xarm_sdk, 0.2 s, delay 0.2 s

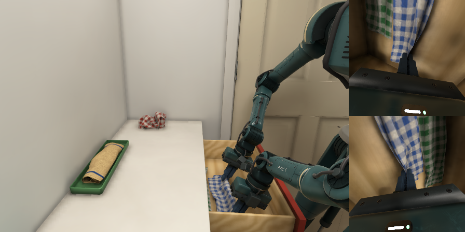R 373 -168 668, 43 0 -90, 90 2 43, 3. L 360 39 666, 41 2 -91, -91 -2 -41, 3. Base. Camera 481 665 1208, 11 -94 -32, -99 -11 0
right.set_servo_cartesian([372.6, -168.3, 667.6, 154.7, 0.3, 91.2])
right.set_gripper_position(26)
left.set_servo_cartesian([360.5, 39.3, 666.4, -155.6, 0.5, -88.2])
left.set_gripper_position(23)
base.move(0.0, 0.0, 0.0)

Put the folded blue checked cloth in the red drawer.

right.set_servo_cartesian([374.4, -168.8, 667.4, 154.3, 0.6, 91.2])
right.set_gripper_position(5)
left.set_servo_cartesian([363.3, 39.5, 666.8, -155.2, 0.6, -88.2])
left.set_gripper_position(1)
base.move(0.1, 0.0, 0.0)
